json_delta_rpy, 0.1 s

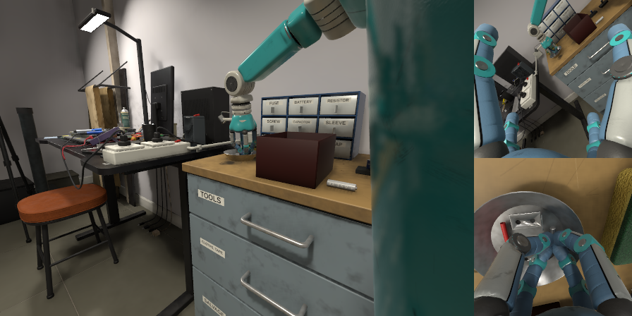R 509 -583 18, 3 -18 -98, -71 -69 11, 1, tips 0 -7 123, 7 0 123, 0 7 123, -8 0 123. L 432 128 244, -10 -99 -7, -100 10 2, 126, tips 0 73 123, 73 0 123, 0 -73 123, -73 0 123. Head -52 12. Camera 138 -73 135, 61 -77 -21, -78 -62 0

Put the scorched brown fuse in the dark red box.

{"right": {"grip": 0.00, "index": {"index_x": -1.1, "index_y": 0.0, "index_z": -0.6}, "middle": {"middle_x": 0.0, "middle_y": -1.6, "middle_z": -0.6}, "ring": {"ring_x": 1.1, "ring_y": 0.0, "ring_z": -0.5}}}
